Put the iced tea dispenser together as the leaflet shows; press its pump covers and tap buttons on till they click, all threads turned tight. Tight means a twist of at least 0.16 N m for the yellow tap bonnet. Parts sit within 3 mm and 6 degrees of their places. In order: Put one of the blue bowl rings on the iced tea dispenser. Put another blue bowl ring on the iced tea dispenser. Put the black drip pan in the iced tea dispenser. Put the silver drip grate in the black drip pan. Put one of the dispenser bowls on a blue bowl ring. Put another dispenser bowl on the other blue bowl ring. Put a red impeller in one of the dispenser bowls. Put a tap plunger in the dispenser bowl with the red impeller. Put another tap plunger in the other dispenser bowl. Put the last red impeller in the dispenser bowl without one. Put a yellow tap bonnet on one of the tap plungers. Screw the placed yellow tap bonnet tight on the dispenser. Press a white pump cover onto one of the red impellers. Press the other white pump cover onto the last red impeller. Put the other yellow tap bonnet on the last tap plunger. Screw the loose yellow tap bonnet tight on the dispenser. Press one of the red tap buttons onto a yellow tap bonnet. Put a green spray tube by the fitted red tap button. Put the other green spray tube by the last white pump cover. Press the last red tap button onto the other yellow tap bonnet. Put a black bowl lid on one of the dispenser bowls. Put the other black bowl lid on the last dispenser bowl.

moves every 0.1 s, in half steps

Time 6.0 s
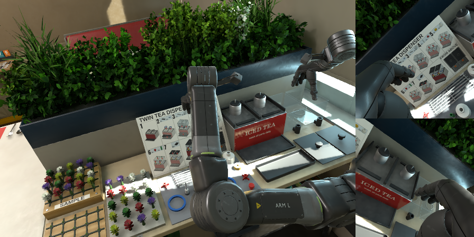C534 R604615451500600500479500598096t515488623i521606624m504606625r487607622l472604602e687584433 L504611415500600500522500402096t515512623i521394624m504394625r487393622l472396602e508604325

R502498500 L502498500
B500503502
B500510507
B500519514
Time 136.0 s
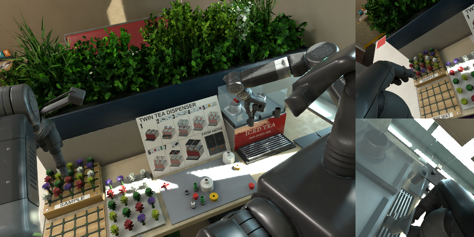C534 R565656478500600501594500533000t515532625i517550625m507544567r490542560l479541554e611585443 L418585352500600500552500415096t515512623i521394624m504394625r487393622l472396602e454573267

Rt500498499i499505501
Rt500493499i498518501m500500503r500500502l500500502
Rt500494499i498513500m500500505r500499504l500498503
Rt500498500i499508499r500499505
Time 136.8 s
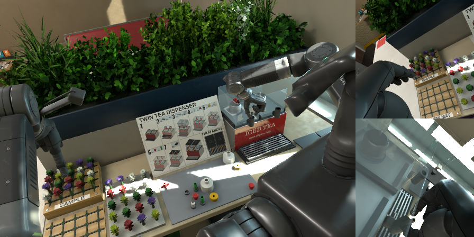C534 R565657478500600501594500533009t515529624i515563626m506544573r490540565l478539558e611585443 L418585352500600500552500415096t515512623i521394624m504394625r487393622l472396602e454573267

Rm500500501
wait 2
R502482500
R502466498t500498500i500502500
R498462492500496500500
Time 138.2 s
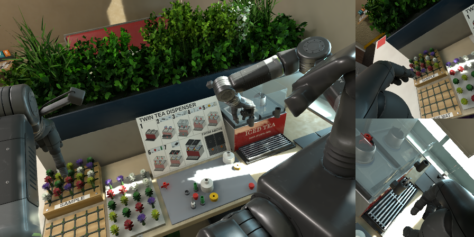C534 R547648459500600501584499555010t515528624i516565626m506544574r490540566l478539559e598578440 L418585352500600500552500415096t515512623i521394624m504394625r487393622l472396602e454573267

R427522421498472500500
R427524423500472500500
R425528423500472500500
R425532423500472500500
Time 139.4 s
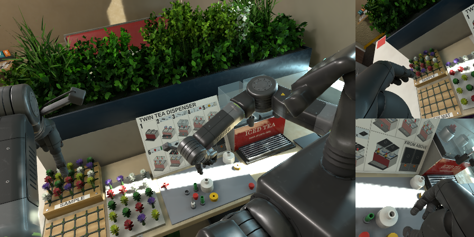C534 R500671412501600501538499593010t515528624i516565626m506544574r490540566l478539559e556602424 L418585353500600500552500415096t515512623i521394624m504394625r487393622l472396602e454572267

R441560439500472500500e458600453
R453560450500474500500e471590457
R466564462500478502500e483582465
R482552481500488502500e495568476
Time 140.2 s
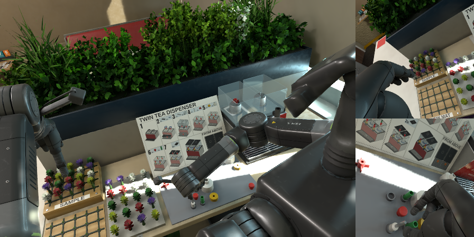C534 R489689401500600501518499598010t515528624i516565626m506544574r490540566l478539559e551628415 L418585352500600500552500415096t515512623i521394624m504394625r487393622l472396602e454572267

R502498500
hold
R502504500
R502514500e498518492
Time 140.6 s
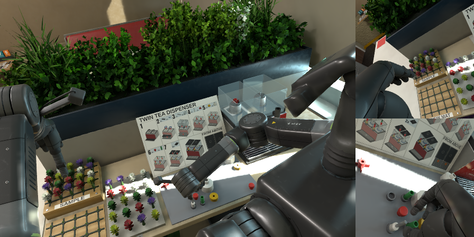C534 R489690401500600501518499598010t515528624i516565626m506544574r490540566l478539559e551628415 L418585352500600500552500415096t515512623i521394624m504394625r487393622l472396602e454572267

R504524501e502532489
R504530501e506540489
R502528502e505538487
R502526500e503534485
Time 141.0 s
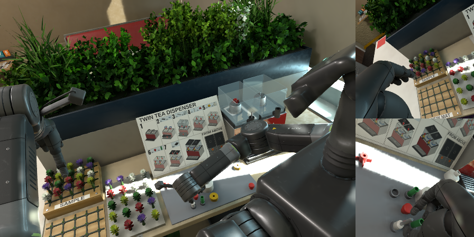C534 R489696401500600501518499598010t515528624i516565626m506544574r490540566l478539559e552635413 L418585352500600500552500415096t515512623i521394624m504394625r487393622l472396602e454572267

R502516500e502522487
hold
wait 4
R502498502
hold
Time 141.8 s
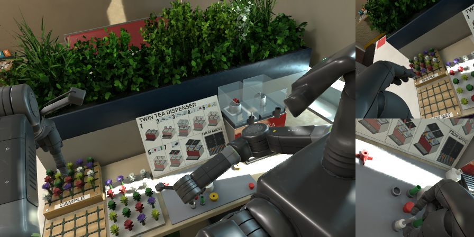C534 R489697401500600501518499598010t515528624i516565626m506544574r490540566l478539559e553638412 L418585352500600500552500415096t515512623i521394624m504394625r487393622l472396602e454572267

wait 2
R502498502500502500500t500505500i500495500
hold
Rt500505500i500494500
Rt500504500i501494500
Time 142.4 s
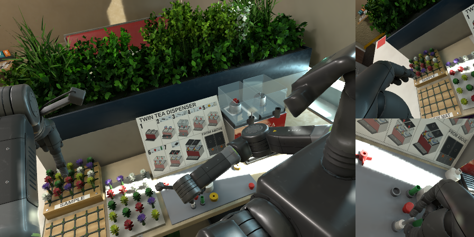C534 R489697401500600501519499598004t515533624i516560626m506544574r490540566l478539559e553638412 L418585352500600500552500415096t515512623i521394624m504394625r487393622l472396602e454572267

Rt500504500i501494500
Rt500504500i501494500
Rt500504500i501494499
Rt500502500i500497499
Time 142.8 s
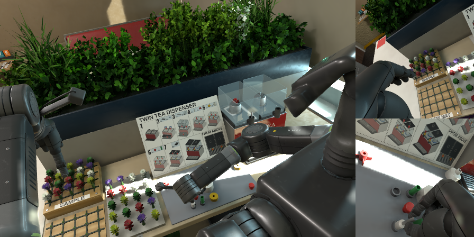C534 R489697401500600501519499598000t515536625i516555626m506544574r490540566l478539559e553638412 L418585352500600500552500415096t515512623i521394624m504394625r487393622l472396602e454572267

Rt500506498i501493497m500500498r500500498l501500499
Rt501508497i501492497m500500497r500500497l501501497
Rt501509497i502491497m500500497
R502490502m500500497r500500497
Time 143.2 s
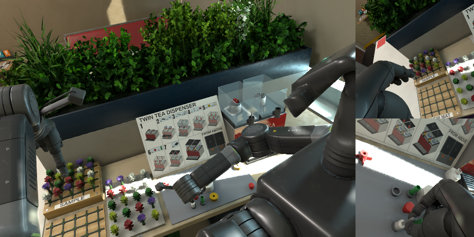C534 R489697401500600501519499598000t515537624i517554626m506544572r491540564l479540557e553638412 L418585352500600500552500415096t515512623i521394624m504394625r487393622l472396602e454572267

R502472502i501491497m500500497r500500497l500500498
R509446506502504500500m500500497l500500498
R519426512500512500500m500500497r499500497l500500498e498458523
R534416526500518500500e502426538
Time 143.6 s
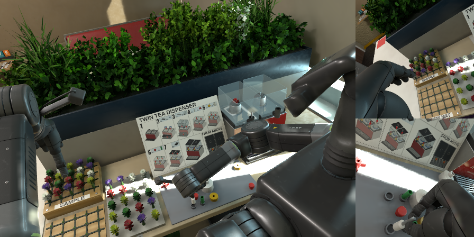C534 R490689402501600502522498598000t515537624i516554626m506544568r490540561l479540554e553634415 L418585352500600500552500415096t515512623i521394624m504394625r487393622l472396602e454572267

R548412537500520500500t501509497m500500497r500500497l500501498e513400553
R561416549500520500500m500500497r500501497l500501498e526394556
R570424555500522500500m500500497l500501498e540406555
R575432556500522498500l500501498e549414551
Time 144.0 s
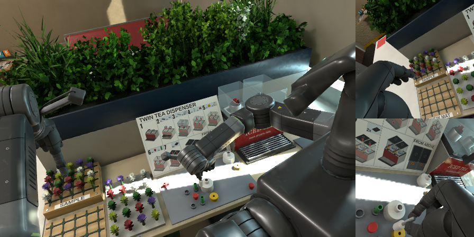C534 R499674409500600502534498594000t515537624i516554626m506544565r490541558l478541552e558615426 L418585352500600500552500415096t515512623i521394624m504394625r487393622l472396602e454572267

R577438560500522498500m500501498r500501499e554412546
R580442561500522498500e559402541
R582444563500522498500e568390531
R583448565500522500500r500501499e572390522
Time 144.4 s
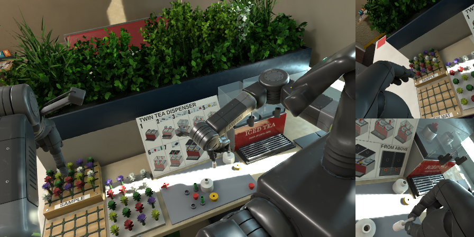C534 R514662421501600502547498588000t515537624i516554626m506545563r490542556l478542551e571595434 L418585352500600500552500415096t515512623i521394624m504394625r487393622l472396602e454572267

R583450565500522500500e574400514
R585452566500522498500e577412509
R585458566498520498500e575418499
R583460567498520498500e577430497
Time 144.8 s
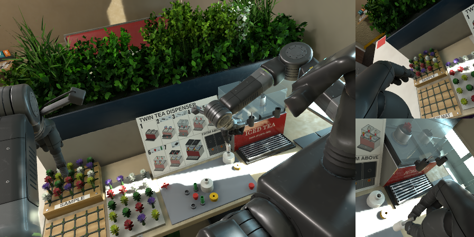C534 R533652435501600502561498579000t515537624i516554626m506545563r490543556l478542551e586577436 L418585352500600500552500415096t515512623i521394624m504394625r487393622l472396602e454572267

R583462567500522500500e580454502
R585464568500522500500
R588466570500522500500
R586470570502520498500
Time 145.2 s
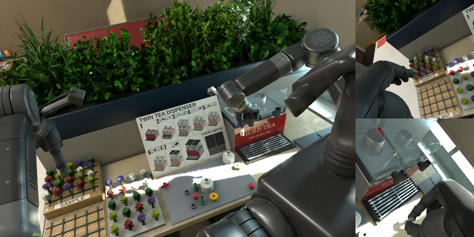C534 R549645449501600501572499569000t515537624i516554626m506545563r490543556l478542551e604571438 L418585352500600500552500415096t515512623i521394624m504394625r487393622l472396602e454573267

R586474572502520498500
R586474572502522500500e575498499
R586478572500522500500e573500495
R586480572500522500500e566504495
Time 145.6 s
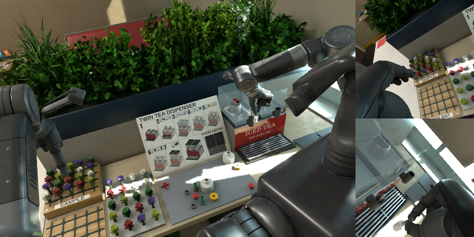C534 R566640463501600501581499558000t515537624i516554626m506545563r490543556l478542551e620571438 L418585352500600500552500415096t515512623i521394624m504394625r487393622l472396602e454573267

R588486574500520500500e562512496
R589488576502520500500e556516497
R587496574502522500500e551524500
R584502573500522500500
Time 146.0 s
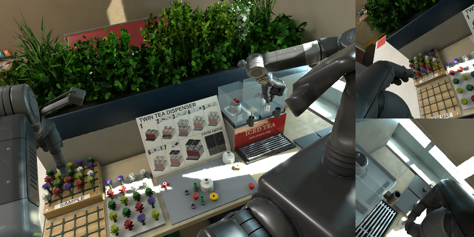C534 R584638477501600501589499546000t515537624i516554626m506545563r490543556l478542551e632574437 L418585352500600500552500415096t515512623i521394624m504394625r487393622l472396602e454573267

R577508570500520498500
R565514560500516498500
R548518545502512500500
R530524529502508500500
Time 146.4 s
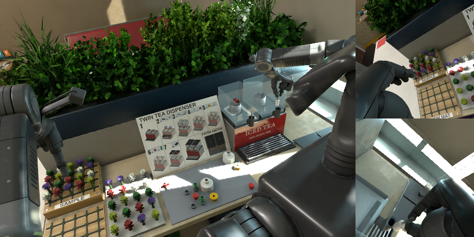C534 R597640489502600500594499535000t515537624i516554626m506545563r490543556l478542551e636579438 L418585353500600500552500415096t515512623i521394624m504394625r487393622l472396602e454573267

R515526513
R505522503
hold
hold
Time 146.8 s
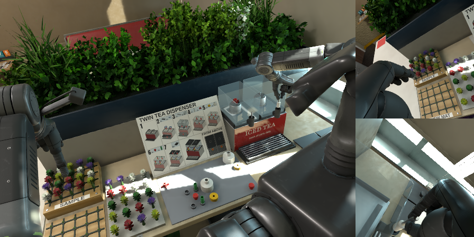C534 R599645491502600500594498533000t515537624i516554626m506545563r490543556l478542551e637581438 L418585353500600500552500415096t515512623i521394624m504394625r487393622l472396602e454573267

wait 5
R500500500
hold
hold
hold
hold
R502500498504502497500
R501502496503502495500
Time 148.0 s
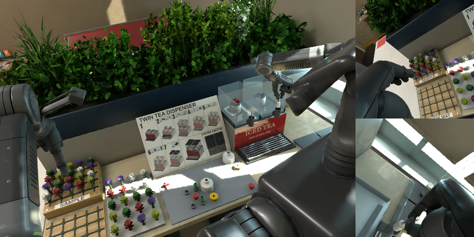C534 R599645491503600501594497533000t515537624i516554626m506545563r490543556l478542551e636581438 L418585352500600500552500415096t515512623i521394624m504394625r487393622l472396602e454573267

R501506496
R502508498
R502508500
R502508502
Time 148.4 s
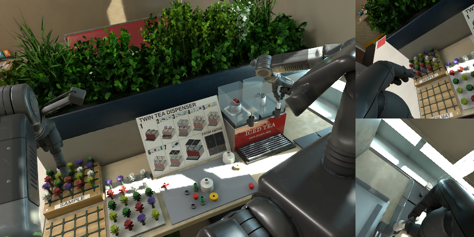C534 R599646491504600502595495532000t515537624i516554626m506545563r490543556l478542551e636582439 L418585352500600500552500415096t515512623i521394624m504394625r487393622l472396602e454573267

R502508500
R500510500
R500510500
R500510500
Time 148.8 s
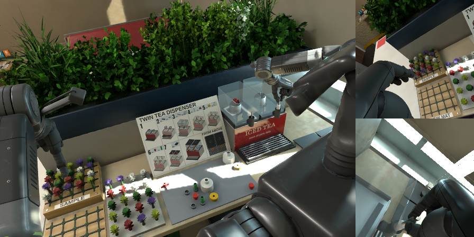C534 R599648491504600502595495532000t515537624i516554626m506545563r490543556l478542551e636582439 L418585352500600500552500415096t515512623i521394624m504394625r487393622l472396602e454573267

R502510500e498500500
R502512500e496500501
R502512500e498500500
R500510500
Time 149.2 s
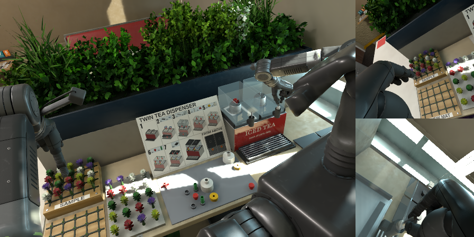C534 R599651491504600502595495532000t515537624i516554626m506545563r490543556l478542551e635583439 L418585352500600500552500415096t515512623i521394624m504394625r487393622l472396602e454573267

R500510500
R502512500
R502512500
R502512500
